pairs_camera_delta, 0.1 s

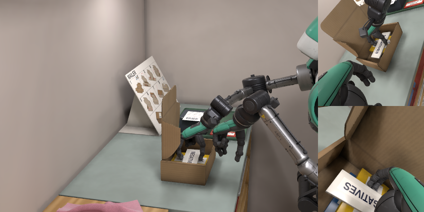R 117 184 1679, 2 95 31, -97 -6 23, 56, tips 15 12 125, 24 82 125, 6 84 125, -10 42 57, -22 41 52. L 217 148 1406, 1 95 30, 62 23 -75, 44, tips 15 -17 124, 23 -76 125, 6 -76 125, -10 -41 66, -22 -39 59. Base. Camera 736, -1 -95 -31

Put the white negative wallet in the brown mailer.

R: position x=+4 y=-27 z=-7 rotation rx=-0.1 ry=-1.3 rz=-0.1 grip=+12 thumb thumb_x=+0 thumb_y=-7 thumb_z=+0 index index_x=+0 index_y=+6 index_z=+0 middle middle_x=+0 middle_y=+5 middle_z=+0 ring ring_x=+0 ring_y=+0 ring_z=+2 little little_x=+0 little_y=-1 little_z=+2 | L: position x=+0 y=+0 z=+0 thumb thumb_x=+0 thumb_y=+1 thumb_z=+0 index index_x=+0 index_y=+0 index_z=+0 middle middle_x=+0 middle_y=+0 middle_z=+0 ring ring_x=+0 ring_y=+0 ring_z=+0 little little_x=+0 little_y=+0 little_z=+0 | base forward=+0 left=+0 turn_left=+0.0
